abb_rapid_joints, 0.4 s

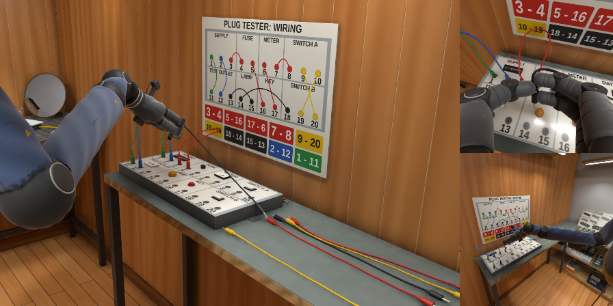R joints 26 17 -57 105 3 -63 131, 787 150 176, 72 30 -63, 37 -93 -2, 0, tips 0 -13 159, 15 5 160, -15 12 160. Torso joints 929. Base. Camera 244 -1148 546, 47 83 -30, 87 -49 1
MoveAbsJ [25.8,16.7,-57.2,104.6,2.9,-63.3,130.5], vmax, fine, tool0;
g_MoveTo 0.0;
Set_thumb [0.0,-13.3,159.3];
Set_index [15.2,5.4,159.6];
Set_middle [-15.2,12.1,160.0];
Set_torso [928.8];
Set_base [0.0,0.0,0.0];

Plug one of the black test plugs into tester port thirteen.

MoveAbsJ [21.2,25.2,-67.3,109.0,16.4,-35.0,121.2], vmax, fine, tool0;
Set_thumb [0.0,-6.2,154.9];
Set_index [15.2,0.8,156.9];
Set_middle [-15.2,6.8,157.9];
Set_torso [929.6];
Set_base [-0.1,0.0,0.0];
